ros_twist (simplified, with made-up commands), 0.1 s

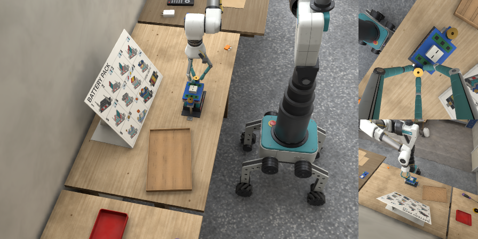R 475 126 902, 0 0 -100, 99 11 0, 29, tips 0 -20 199, 18 10 200, -18 11 200. Base. Camera 269 1323 2176, 15 -60 -79, -98 -17 -6

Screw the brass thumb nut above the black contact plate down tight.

twist: {linear: {x: 0.002, y: 0.004, z: -0.008}, angular: {x: 0.01, y: -0.01, z: 2.19}}
gripper: {position: 0.029}
thumb: {thumb_x: 0.000, thumb_y: 0.000, thumb_z: 0.000}
index: {index_x: 0.000, index_y: 0.000, index_z: 0.000}
middle: {middle_x: 0.000, middle_y: 0.000, middle_z: 0.000}
cmd_vel: {linear: {x: 0.000, y: 0.000}, angular: {z: 0.00}}
